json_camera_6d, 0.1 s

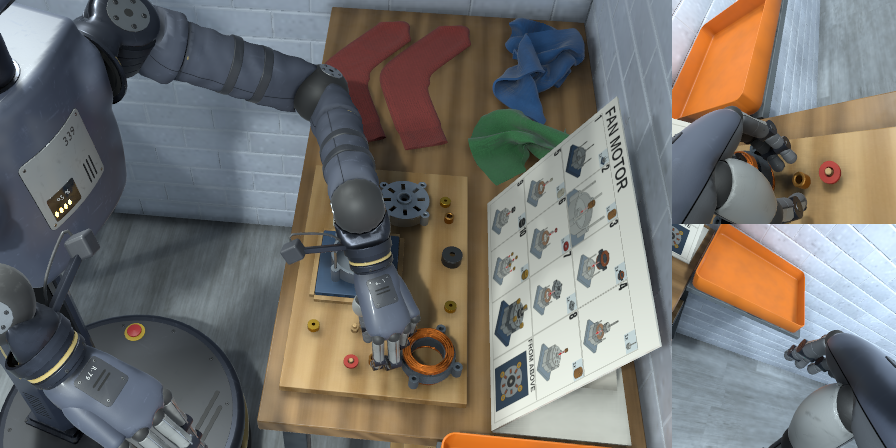R -196 213 822, 0 63 78, 92 30 -24, 96, tips 15 -12 123, 21 106 124, 4 106 125, -13 107 122, -28 104 102. L 55 178 1141, 0 63 78, -38 -72 58, 28, tips 15 -25 125, 24 -68 125, 7 -68 125, -10 -40 66, -22 -39 60. Camera 1049, 0 -63 -78
{"right": {"position": [-0.196, 0.213, 0.822], "rotation": [0.382, -0.717, 0.583, 0.924, 0.296, -0.241], "gripper": 0.096, "thumb": [0.015, -0.012, 0.123], "index": [0.021, 0.106, 0.124], "middle": [0.004, 0.106, 0.125], "ring": [-0.013, 0.107, 0.122], "little": [-0.028, 0.104, 0.102]}, "left": {"position": [0.055, 0.178, 1.141], "rotation": [-0.924, 0.298, -0.241, -0.383, -0.717, 0.582], "gripper": 0.028, "thumb": [0.015, -0.025, 0.125], "index": [0.024, -0.068, 0.125], "middle": [0.007, -0.068, 0.125], "ring": [-0.010, -0.040, 0.066], "little": [-0.022, -0.039, 0.060]}}

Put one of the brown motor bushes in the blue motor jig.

{"right": {"position": [-0.196, 0.213, 0.822], "rotation": [0.382, -0.717, 0.583, 0.924, 0.297, -0.241], "gripper": 0.096, "thumb": [0.015, -0.012, 0.123], "index": [0.021, 0.106, 0.124], "middle": [0.004, 0.106, 0.125], "ring": [-0.013, 0.107, 0.122], "little": [-0.028, 0.104, 0.102]}, "left": {"position": [0.056, 0.187, 1.150], "rotation": [-0.924, 0.298, -0.240, -0.383, -0.717, 0.583], "gripper": 0.025, "thumb": [0.015, -0.028, 0.125], "index": [0.024, -0.066, 0.125], "middle": [0.007, -0.066, 0.125], "ring": [-0.010, -0.040, 0.066], "little": [-0.021, -0.039, 0.059]}}
